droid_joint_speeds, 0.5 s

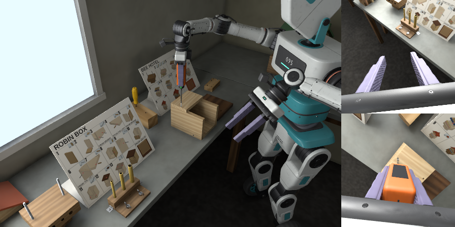R joints 105 21 -91 57 -80 102 58, 581 -176 306, -1 0 -100, -36 -93 0, 42. L joints 128 68 -109 127 -108 72 62, 517 280 355, 70 0 -71, 0 -100 0, 59. Torso joints 403. Base. Camera 890 928 985, -18 -77 -61, -97 23 -1

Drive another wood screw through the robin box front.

[-0.04, 0.02, -0.01, 0.04, -0.01, -0.04, 0.02, 0.75, 0.00, 0.00, 0.00, 0.00, 0.00, 0.00, 0.00, 0.54, 0.000, 0.000, 0.000, 0.000]
